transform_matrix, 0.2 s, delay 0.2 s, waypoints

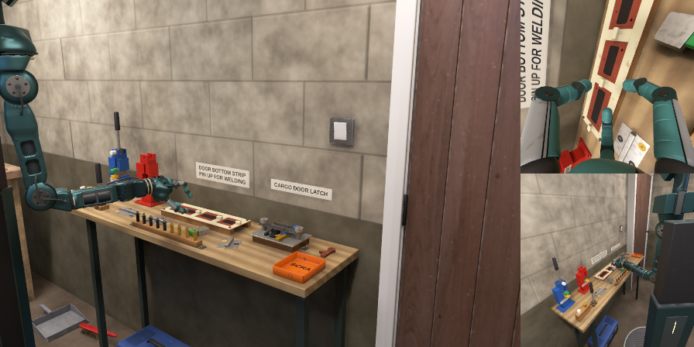R 484 308 90, 57 54 -62, -52 -36 -78, 55, tips 0 -36 152, 31 18 153, -31 18 152. Base. Camera 907 -1239 577, -8 97 -23, 100 8 -1
matrix: 0.640 -0.517 0.569 0.484 -0.765 -0.355 0.537 0.308 -0.075 -0.779 -0.623 0.090; gripper: 0.055; thumb: 0.000 -0.036 0.152; index: 0.031 0.018 0.153; middle: -0.031 0.018 0.152
base: 0.000 0.000 0.000

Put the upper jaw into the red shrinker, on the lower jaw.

matrix: 0.688 -0.512 0.515 0.546 -0.723 -0.545 0.425 0.243 0.063 -0.664 -0.745 0.070; thumb: 0.000 -0.036 0.153
